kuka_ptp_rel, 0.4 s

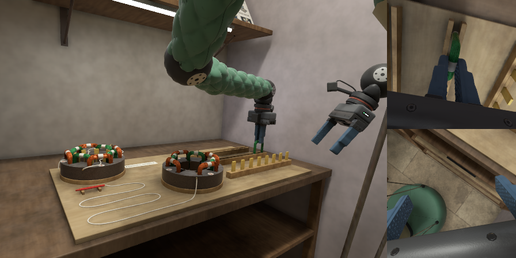R joints -23 22 -3 141 40 -87 -35, 414 -194 995, 27 47 -84, 86 -51 -1, 110. L joints 57 -3 -78 65 54 -87 -13, 765 -266 929, 0 0 -100, -98 -20 0, 11. Torso joints 929. Base. Camera -12 406 1115, 89 -42 -15, -42 -91 6

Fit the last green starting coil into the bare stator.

R: PTP_REL {A1 0.01, A2 -0.02, A3 -0.05, A4 0.01, A5 -0.06, A6 -0.01, A7 0.02}
L: PTP_REL {A1 2.70, A2 3.28, A3 0.99, A4 7.85, A5 2.96, A6 -4.67, A7 -0.62}
L: GRIP(0.0)
